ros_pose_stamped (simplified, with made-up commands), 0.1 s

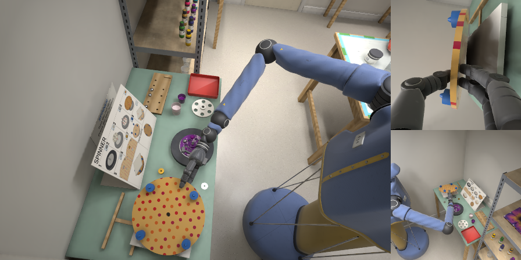R 711 254 133, 9 99 -13, 0 -13 -99, 6, tips 0 -14 174, 15 14 176, -15 15 176. Base. Camera 599 550 1114, 14 -50 -85, -93 -37 6
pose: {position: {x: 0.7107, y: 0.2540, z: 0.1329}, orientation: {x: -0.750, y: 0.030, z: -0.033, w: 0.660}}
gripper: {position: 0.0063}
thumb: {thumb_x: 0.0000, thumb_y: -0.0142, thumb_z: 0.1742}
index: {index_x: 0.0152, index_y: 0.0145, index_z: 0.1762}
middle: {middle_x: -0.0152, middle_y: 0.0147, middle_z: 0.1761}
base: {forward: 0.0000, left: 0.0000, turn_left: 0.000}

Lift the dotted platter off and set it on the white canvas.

pose: {position: {x: 0.7093, y: 0.2479, z: 0.1145}, orientation: {x: -0.791, y: 0.034, z: -0.028, w: 0.610}}
gripper: {position: 0.0000}
thumb: {thumb_x: 0.0000, thumb_y: 0.0168, thumb_z: 0.1542}
index: {index_x: 0.0152, index_y: -0.0035, index_z: 0.1702}
middle: {middle_x: -0.0152, middle_y: -0.0033, middle_z: 0.1701}
